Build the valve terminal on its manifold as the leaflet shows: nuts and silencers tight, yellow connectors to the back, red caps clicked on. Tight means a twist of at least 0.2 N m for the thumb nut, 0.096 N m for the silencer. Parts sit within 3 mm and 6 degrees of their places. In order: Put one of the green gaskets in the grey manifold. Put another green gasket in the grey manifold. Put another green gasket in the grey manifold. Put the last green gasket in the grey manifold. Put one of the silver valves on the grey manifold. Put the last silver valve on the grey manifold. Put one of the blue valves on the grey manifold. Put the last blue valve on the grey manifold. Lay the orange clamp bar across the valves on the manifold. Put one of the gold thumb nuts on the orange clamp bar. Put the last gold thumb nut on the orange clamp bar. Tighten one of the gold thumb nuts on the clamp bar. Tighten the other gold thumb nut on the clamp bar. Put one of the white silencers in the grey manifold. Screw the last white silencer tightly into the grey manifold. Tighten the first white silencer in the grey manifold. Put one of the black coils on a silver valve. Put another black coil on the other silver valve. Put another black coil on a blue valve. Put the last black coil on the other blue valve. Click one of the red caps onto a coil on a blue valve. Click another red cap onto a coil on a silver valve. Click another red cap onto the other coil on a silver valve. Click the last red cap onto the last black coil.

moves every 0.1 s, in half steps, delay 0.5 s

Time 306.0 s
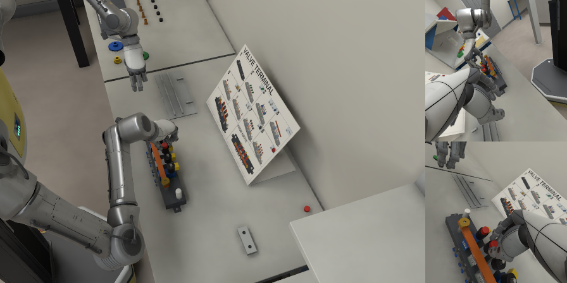C554 R463779454500600500566500575014t516535635i526564637m506567636r489543571e443747348 L434770518500600500468500595029t515472634i526427636m506427636r489457571e363667567

R500494498t501513496i498492497m500494497r500500497
R500492498t501512496r500500497
Rt501513496r500501497
R500490498t501513496i498493498m500495498r500501497
hold
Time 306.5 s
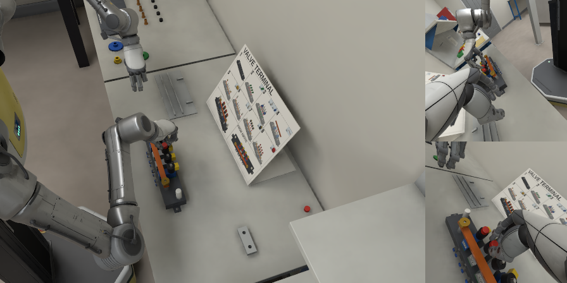C554 R463779454500600500566500575012t516537634i526563636m507566635r489543568e443747348 L434770518500600500468500595029t515472634i526427636m506427636r489457571e363667567

Rt501513496r500501497
Rt501513496
Rt501514496r500501498
Rt501508498i499496499m500497499r500501500
Rt500501500i500499500m500499500r500499501
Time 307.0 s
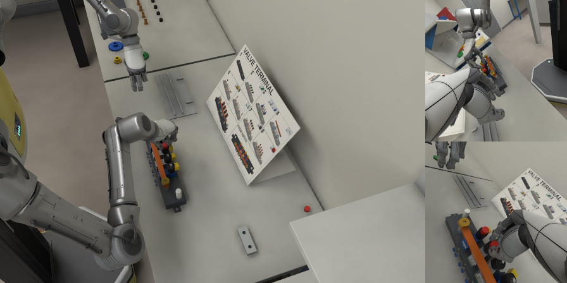C554 R463779454500600500566500575012t516536634i526563636m507566635r489544563e443747348 L434770518500600500468500595029t515472634i526427636m506427636r489457571e363667567

Rt500499500i500501500m500501500
hold
R497498496i500501500m500502500
Rt500499500i500501500m500502500
R497496496t499496500i500504500m500505500
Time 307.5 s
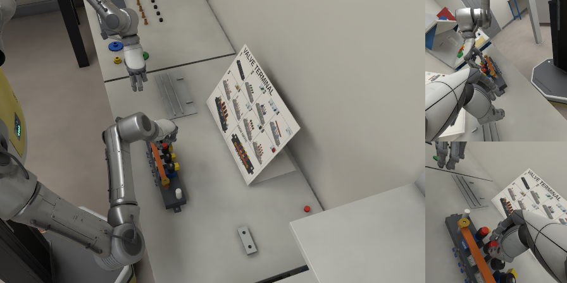C554 R463778454500600500566500575013t516535635i526564636m507566635r489546561e443747348 L434770518500600500468500595029t515472634i526427636m506427636r489457571e363667567

R498488498t499494499i500509499m500507500r500499504
R503478491500502500500i500507499m500505500r500499506
R508470476500504500500m500501500r500499506
R519464454500506500500t500499500r500500505
R531466428500510500500
R540470409500514500500r500500502e505474428
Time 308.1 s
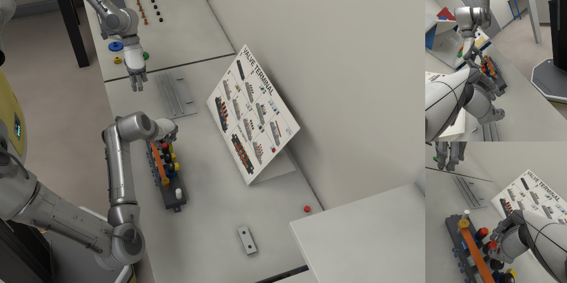C554 R463777454500600500566500575023t515531635i526569636m507572635r489544563e444746349 L434770518500600500468500595029t515472634i526427636m506427636r489457571e363667567

R543476402500516500500
R545478402498516500500r500500501
R545484400498516500500
R545486400500516500500
R545490398500516500500
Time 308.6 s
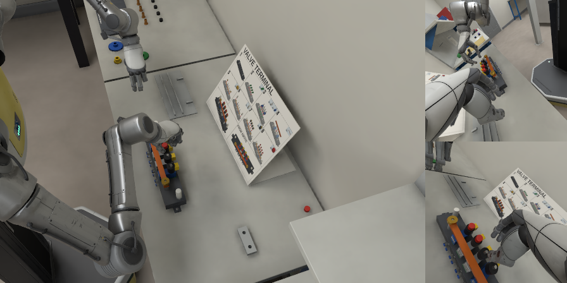C554 R469769444500600500571500571029t515528634i526573635m507573635r489543570e445744342 L434770518500600500468500595029t515472634i526427636m506427636r489457571e363667567

R547490398498516500500e484460424
R547492400498516500500e483458428
R547492400500516498500e477460431
R545496400500516500500e474462435
R545498400500516500500e475462441
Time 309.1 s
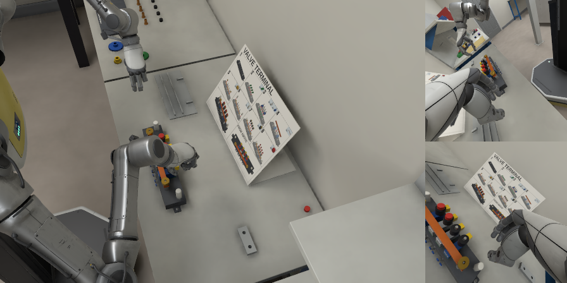C554 R482765416500600501581500559029t515528634i526573635m507573635r489543571e441735316 L434770518500600500468500595029t515472634i526427636m506427636r489457571e363667567

R547500400500516498500e473462445
R547502400500516498500
R545506400500516500500
R542512406498516500500
R536518419498514498500
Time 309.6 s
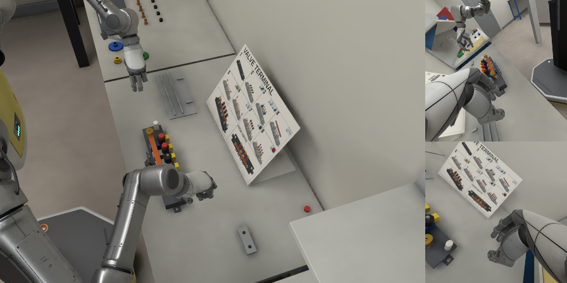C554 R495763390499600500588500547029t515528634i526573635m507573635r489543571e435725298 L434770517500600500468500595029t515472634i526427636m506427636r489457571e363667567

R525520441500510498500
R513520466500506498500
R504516485
hold
hold
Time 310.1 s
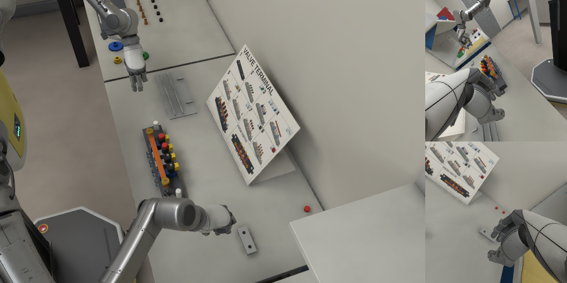C554 R507766366500600500594500534029t515528634i526573635m507573635r489543571e428717287 L434770517500600500468500595029t515472634i526427636m506427636r489457571e363667567

R498498500
hold
hold
hold
hold
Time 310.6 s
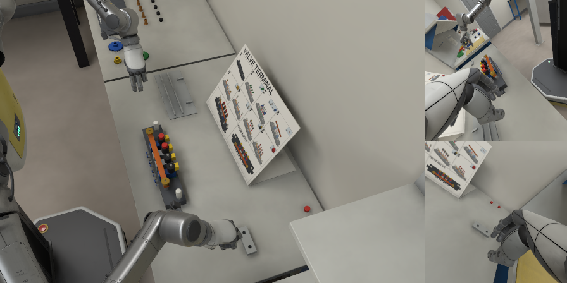C554 R509770361500600500595500532029t515528634i526573635m507573635r489543571e426717286 L434770517500600500468500595029t515472634i526427636m506427636r489457571e363667567

hold
R498498500 B501498504
B506490516
R498498500 B513478533
B521467549
B526460560
B528457566
B528458565
R494494501500500500500 B524463557
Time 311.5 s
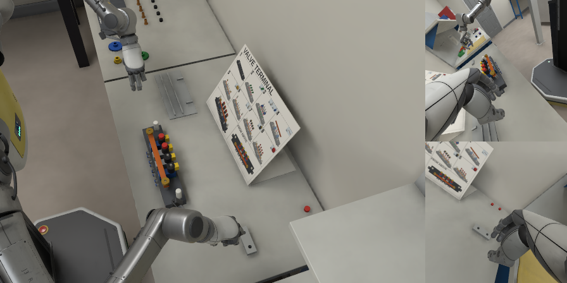C554 R512769365501600500594499535029t515528634i526573635m507573635r489543571e430718286 L432770519501600500465500594029t515472634i526427636m506427636r489457571e361667566

B518471544
B510483527
hold
hold
hold
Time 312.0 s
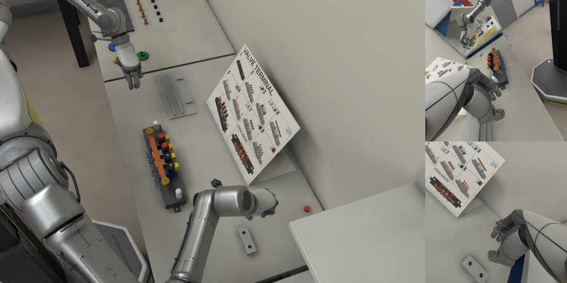C554 R541770390500600500583500555029t515528634i526573635m507573635r489543571e481717295 L427770520500600500444500583029t515472634i526427636m506427636r489457571e345667549

hold
hold
hold
hold
hold
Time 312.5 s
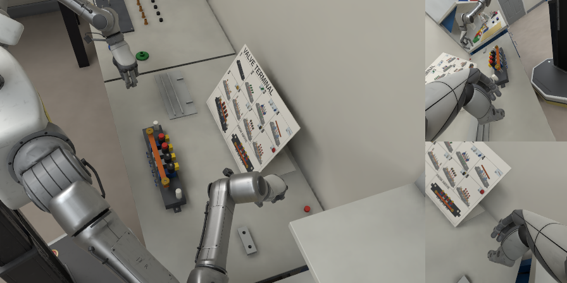C554 R545769396500600500580500559029t515528634i526573635m507573635r489543571e490717298 L424770521501600500440500580029t515472634i526427636m506427636r489457571e342667546

hold
hold
R502488500500498500500
R506478501500496500500
R527482504500486498500
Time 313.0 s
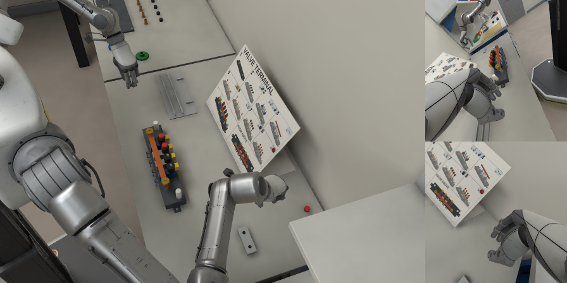C554 R545770396500600500580500559029t515528634i526573635m507573635r489543571e490717299 L425770521500600500441500580029t515472634i526427636m506427636r489457571e342667546

R548498511498474498500
R571522515498462498500
R586538519497454496500
R592550518497450496500
R592556518499452496500
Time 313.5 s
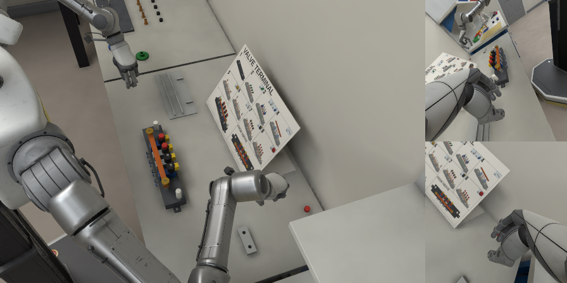C554 R548767396501600500578500563029t515528634i526573635m507573635r489543571e492715299 L425770521500600500441500580029t515472634i526427636m506427636r489457571e342667546

R588560517499456494500
R579564516499458494500
R565562514499464494500
R549558513501472496500
R525544506499484496500
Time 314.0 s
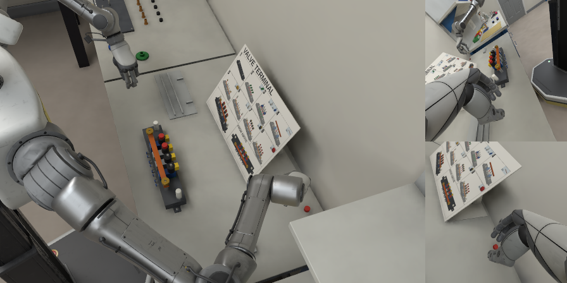C554 R569778401503600497547501588029t515528634i526573635m507573635r489543571e504709312 L425770521500600500441500580029t515472634i526427636m506427636r489457571e342667546

R509528503
R500512498
hold
hold
hold
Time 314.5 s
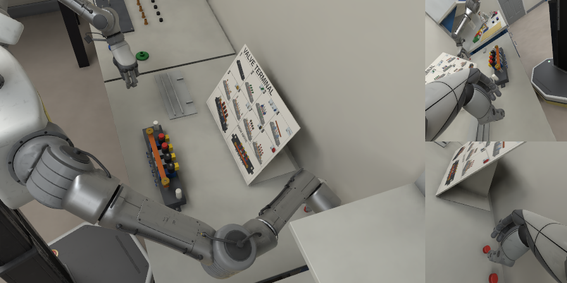C554 R585793405506600499521500598029t515528634i526573635m507573635r489543571e510713335 L425770521500600500441500580029t515472634i526427636m506427636r489457571e342667546

R497506496
R495514495
R495520495502498500500
R498522498
R498518498500500500500
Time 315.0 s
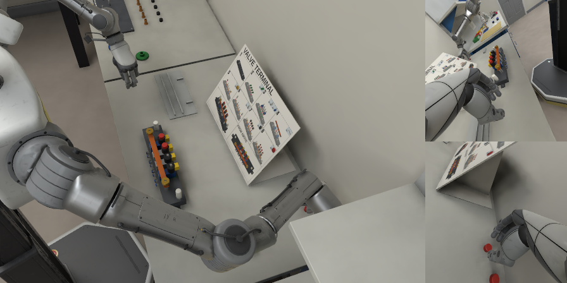C554 R585795405507600498520500598029t515528634i526573635m507573635r489543571e510714336 L425770521500600500441500580029t515472634i526427636m506427636r489457571e342667546

R498512500
R498504498
hold
hold
hold
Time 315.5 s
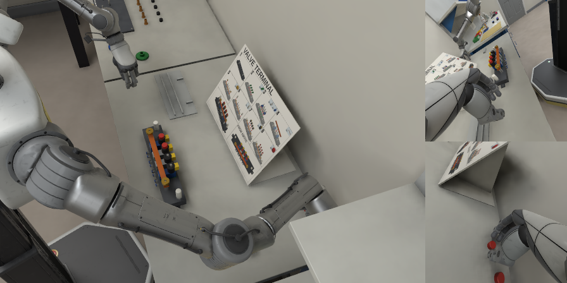C554 R585800405507600499520500598029t515528634i526573635m507573635r489543571e509717338 L425770521500600500441500580029t515472634i526427636m506427636r489457571e342667546

Rt500501500i500498500m500499500
Rt501504500i500495500m500495500
hold
Rt501504500i500495500m500495500
Rt500503500i500495500m500495500
Rt500503500i500495500m500495500
Rt500503500i500495500m500495500
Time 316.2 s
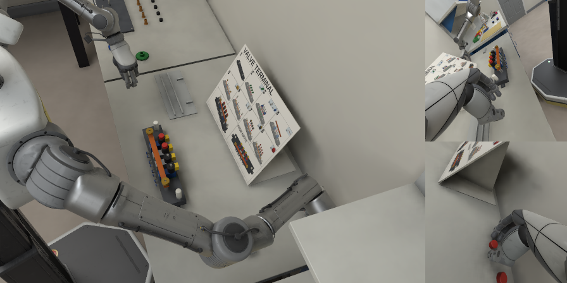C554 R585801405507600499520500598028t515528634i526573635m507573635r489543571e509717339 L425770521500600500441500580029t515472634i526427636m506427636r489457571e342667546

Rt500499500i499494500m500500499
Rt500505499i499498499m500498499
Rt501511497i499497498m500496498r500500497
Rt501512496
R498494500t501510497r500500497
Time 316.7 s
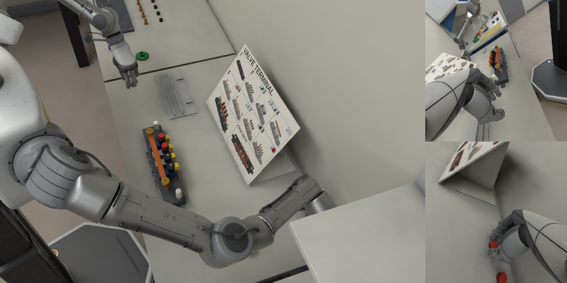C554 R585801405507600499520500598015t516533634i526564636m507565636r489543571e509717339 L425770521500600500441500580029t515472634i526427636m506427636r489457571e342667546

R498490500t501509498i499495499m499494498r500500497
R498486498t500509498i499494498r500500497
R498486498t500509498r500500497
Rt501510497m500495498r500501497
Rt501511497i499496499r500501497
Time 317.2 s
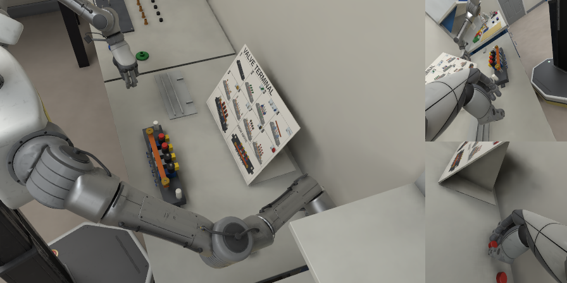C554 R585801405507600499520500598013t516535634i526563635m507564635r489543569e509717339 L425770521500600500441500580029t515472634i526427636m506427636r489457571e342667546

Rt501511497r500501497
Rt500510497r500501498
R496494499t500511497i499495498
R492482499t500511497r500502499
R486466502500502500500t500511497m500494497
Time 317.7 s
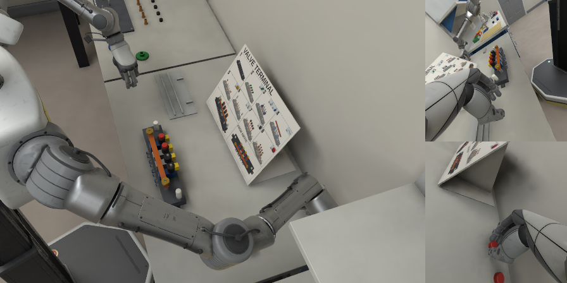C554 R585799405507600499520500598012t516534634i526562635m506563635r489544564e509716338 L425770521500600500441500580029t515472634i526427636m506427636r489457571e342667546

R463450512500504500500t500511497
R438442520500508500500t500512496i498494498
R415446525500510500500t501514496m500493497
R402452532502512500500t500514496
R396460536502512500500t500514496i499493498
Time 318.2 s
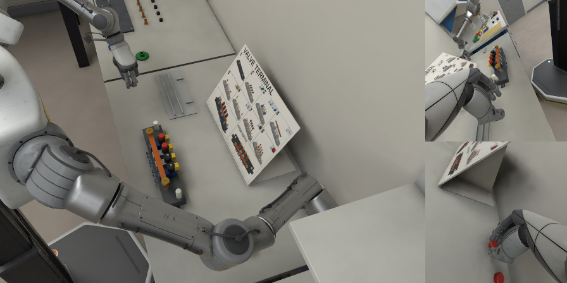C554 R584797405507600499520500598012t516535634i526563635m506563635r489546561e509715335 L425770521500600500441500580029t515472634i526427636m506427636r489457571e342667546

R396464536502512502500t500514496
R396470536502512502500t500514496
R396474536502514502500t500514496
R394476537500514500500t500514496
R394478537500512500500t500514496
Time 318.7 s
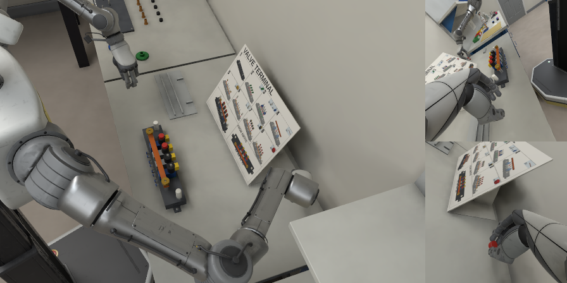C554 R566784411508600498528500596012t516535634i526563635m507563635r489547560e505712318 L425770521500600500441500580029t515472634i526427636m506427636r489457571e342667546

R392480537500512500500t500514496
R394482537500514500500t500514496
R394484537500514500500t500514496
R394486537500512502500t500514496
R394488537500512502500t500514496
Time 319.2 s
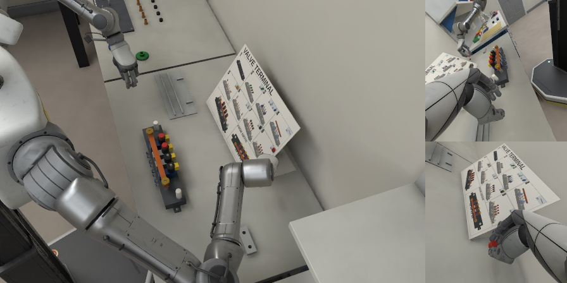C554 R539777420508600498540499592012t516535634i526563635m507563635r489547560e498721314 L425770521500600500441500580029t515472634i526427636m506427636r489457571e342667546

R394490537500514500500t500514496
R392492537498514500500t500514496
R392492537498512500500t500514496
R394496537498512500500t500514496e463552577
R394500537500512500500t500514496e458550579
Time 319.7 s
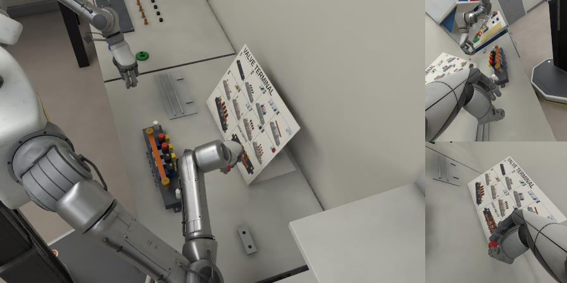C554 R514773428507600498549498587012t516535634i526563635m507563635r489547560e492732319 L425770521500600500441500580029t515472634i526427636m506427636r489457571e342667546

R400506534500512500500t500514496e453548576
R411512528498510500500t500514496e452542566
R434516520498508500500t500514496e461528547
R459520512t500514496
R483518505500502500500t500514496
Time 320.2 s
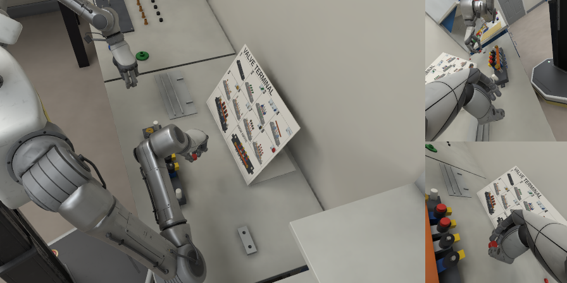C554 R487771438507600497560498580012t516535634i526563635m507563635r489547560e482748336 L425770521500600500441500580029t515472634i526427636m506427636r489457571e342667546

R496512499t500514496
R500508498t500514496
Rt500514496i498494498
Rt500514496
R499500496t500514496
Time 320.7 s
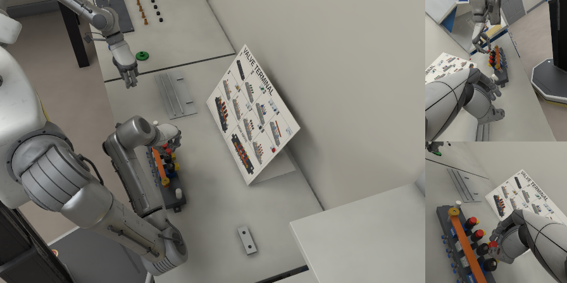C554 R467774445507600496566498575012t516535634i526563635m507563635r489547560e471757349 L425770521500600500441500580029t515472634i526427636m506427636r489457571e342667546

Rt500514496
Rt500514496
Rt500514496
Rt500514496
Rt500514496
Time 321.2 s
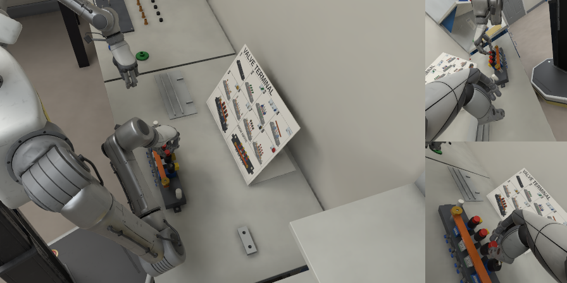C554 R467776445507600496566498575012t516535634i525563635m507563635r489547560e470758349 L425770521500600500441500580029t515472634i526427636m506427636r489457571e342667546

R501498496t499514496i499494498
Rt499514496
Rt499514496
Rt499514496
Rt499514496
R500500498500500502500t499514496
R500502498501500506500t499514496
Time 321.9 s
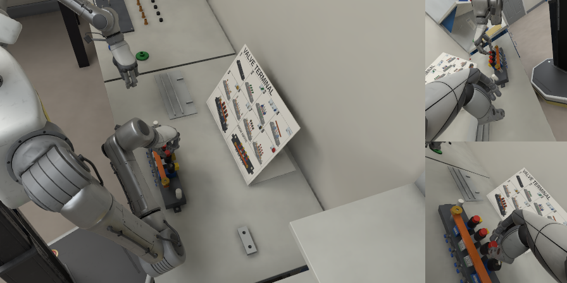C554 R467776445507600496566498575012t516535634i526563635m507563635r489547560e470758348 L425770521500600500441500580029t515472634i526427636m506427636r489457571e342667546

R501502496503500506500t499514496
R501502496t499514496
R500504498t499514496
R498506498t499514496
R498506498t499514496
R500506498t499514496
Rt499514496
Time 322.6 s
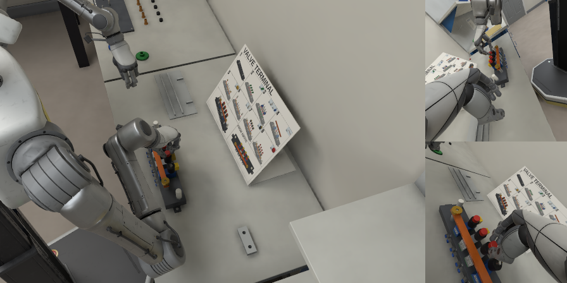C554 R467777444504600497566500575012t516535634i526563635m507563635r489547560e470758347 L425770521500600500441500580029t515472634i526427636m506427636r489457571e342667546

R499502496t499514496
Rt499514496
Rt499514496
Rt499514496i499494498
R500500498t499507498i500497499m500496499
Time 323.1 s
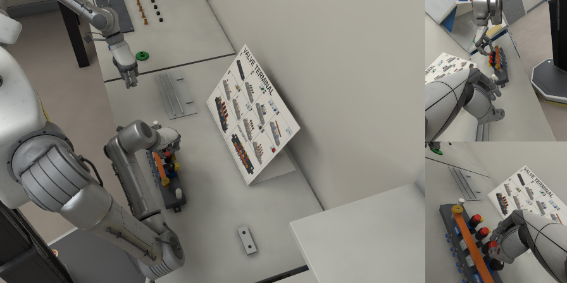C554 R467778445504600497566499575012t516535634i526563635m507563635r489547560e469758347 L425770521500600500441500580029t515472634i526427636m506427636r489457571e342667546

Rt500499500i499500500m500499500
Ri500501500m500501500
hold
Rt500500499i500501500m500501500
Rt500499500i500502500m500501500
R500498498t499495500i500506500m500506500
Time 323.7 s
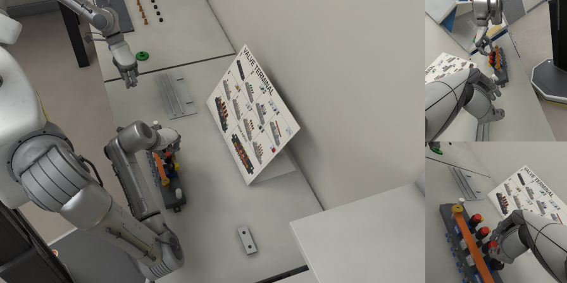C554 R467779445504600497566499575013t516534634i526563636m507564635r489547560e469758346 L425770521500600500441500580029t515472634i526427636m506427636r489457571e342667546

R500496498t499494500i500508500m500509500r500498505
R500488498500500502500t499496500m500506500r500497507
R501480496503500506500t500499500r500497507
R509476503505500507500t500501500r500499505
R521482517505500505500r500500504
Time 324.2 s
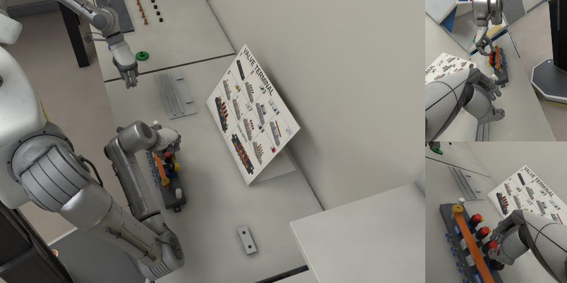C554 R467779445504600497566499575017t516532634i526566636m507566635r489547560e469758346 L425770521500600500441500580029t515472634i526427636m506427636r489457571e342667546

R524494523
R516508514
R505516503
R500518498
R499522496e501500492
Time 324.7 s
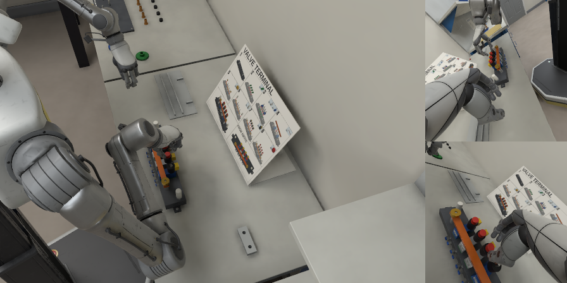C554 R469775446500600499566500575029t515528634i526573636m507573635r489543570e471757348 L425770521500600500441500580029t515472634i526427636m506427636r489457571e342667546

R501524496
R502526498
R502526498t500500501
R501520496
R501510496t500500502
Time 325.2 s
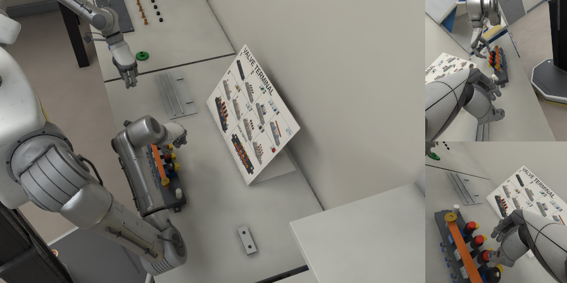C554 R471776449500600500566501575028t515529633i526573636m507573635r489544571e472757349 L425769521501600500441500580029t515472634i526427636m506427636r489457571e342667546

R496500490
R485492480
R478494473
R478504475t500499500
R483516482t500500499
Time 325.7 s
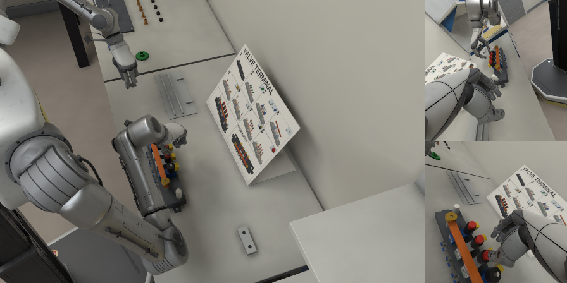C554 R471776449499600499566502575028t515528634i526573636m507573635r489544571e472757349 L425770521500600500441500580029t515472634i526427636m506427636r489457571e343668546

R493520491
R499516496
hold
hold
hold
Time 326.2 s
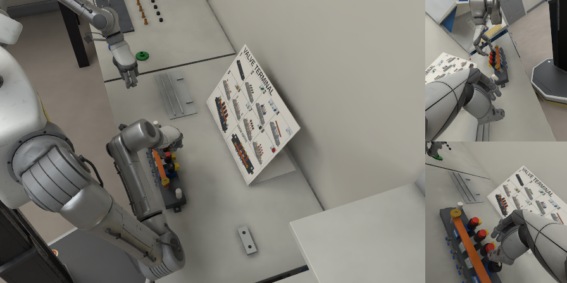C554 R467776445500600500566500575028t515528635i526573636m507573635r489544571e470758346 L425770521500600500441500580029t515472634i526427636m506427636r489457571e342667546

Rt500502500i500497500m500498500
Rt501505500i500494500m500495500
Ri500494500
Rt501504500i500494500m500495500
Rt501504500i500494500m500495500
Rt501504500i500494500m500495500
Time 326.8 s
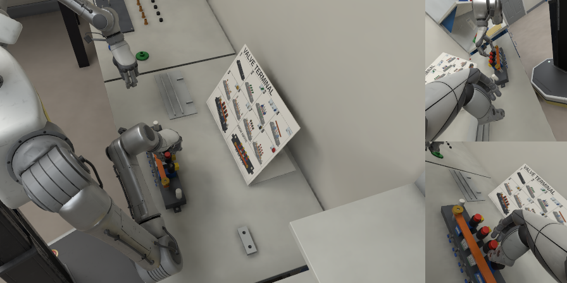C554 R467779444500600500566500575028t515529634i526573636m507573635r489544571e468758344 L425770521500600500441500580029t515472634i526427636m506427636r489457571e342667546

Rt500501499i499498499m500499499
Rt500505498i499497498m499498498r500500499
Rt501510497i499495498m499496498r500500497
Rt501512497i499494498m500495498
Rt501511497r500500497
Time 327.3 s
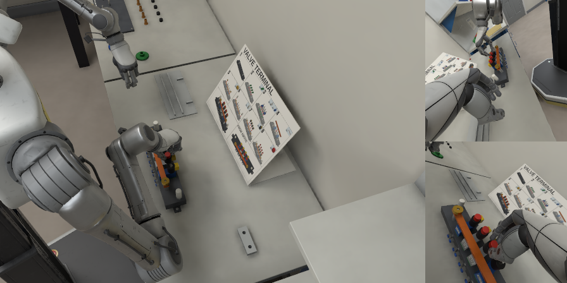C554 R467779444500600500566500575015t516534634i526564636m507566636r489544571e468758344 L425770521500600500441500580029t515472634i526427636m506427636r489457571e342667546

R500496498t501511497i499493498m500495498r500500497
R500492498t500511497r500500497
R500492498t500511497r500501497
R500492498t500511497i498494498r500501497
Rt500511497r500501497
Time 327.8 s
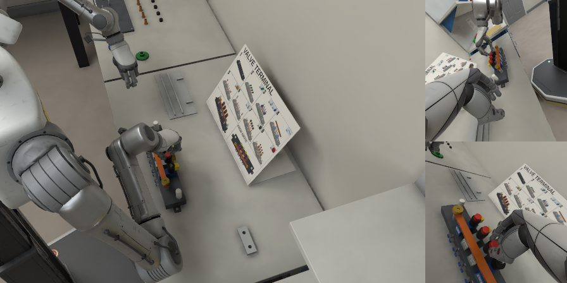C554 R467779444500600500566500575012t516536634i526564636m507565635r489544568e468758344 L425770521500600500441500580029t515472634i526427636m506427636r489457571e342667546

Rt500511497r500501497
Rt500512496
Rt500512496r500501498
Rt500509498i499495499m500496499r500501499
R500492498t500503499i500498499m500499499r500500501
